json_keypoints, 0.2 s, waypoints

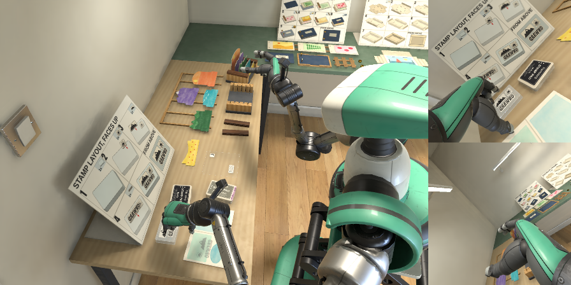R 517 -305 348, 97 -21 -11, -19 -97 14, 85, tips 15 -3 125, 23 96 125, 6 98 125, -10 40 66, -21 39 59. L 557 228 61, 14 0 -99, -99 3 -14, 55, tips 15 2 125, 15 -93 127, 6 -43 74, -10 -40 65, -21 -39 59. Base. Camera 262 630 878, 28 -66 -70, -92 -39 0
{"right": {"points": [400.3, -279.9, 361.7, 526.9, -253.8, 341.1, 506.9, -355.6, 355.4], "thumb": [15.1, -2.6, 124.7], "index": [23.4, 95.8, 125.4], "middle": [6.0, 98.4, 125.3], "ring": [-10.0, 40.1, 65.8], "little": [-21.3, 39.2, 59.3]}, "left": {"points": [539.6, 228.3, 179.9, 519.8, 229.3, 55.7, 594.2, 227.0, 66.6], "thumb": [15.3, 1.8, 125.2], "index": [15.4, -93.4, 127.2], "middle": [6.4, -43.4, 73.8], "ring": [-9.6, -39.9, 65.4], "little": [-21.1, -38.8, 59.2]}, "base": [0.0, 0.0, 0.000]}

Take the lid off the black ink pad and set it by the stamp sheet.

{"right": {"points": [412.2, -256.0, 345.8, 533.5, -217.8, 313.3, 525.5, -321.8, 336.4], "thumb": [15.1, -4.3, 124.3], "index": [24.2, 97.5, 125.3], "middle": [6.0, 97.4, 125.3], "ring": [-10.7, 40.1, 66.2], "little": [-20.4, 39.1, 59.8]}, "left": {"points": [534.5, 226.4, 181.5, 526.1, 233.5, 57.5, 590.2, 220.2, 70.3], "thumb": [15.4, -7.2, 126.2], "index": [15.4, -89.4, 128.2], "middle": [6.4, -43.4, 70.8], "ring": [-9.6, -39.9, 63.4], "little": [-21.1, -39.8, 57.2]}}
